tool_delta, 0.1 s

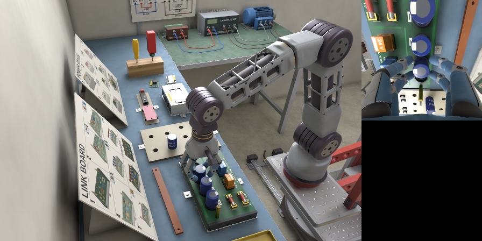R 61 651 572, 0 100 1, -94 1 -33, 31, tips 19 -24 146, 18 23 146, -18 23 146, -18 -23 146. Base. Camera 715, 0 62 79, 100 0 0

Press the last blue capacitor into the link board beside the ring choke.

R500500500500500500501t499500500i500501500m500501500r500499500 B500500500
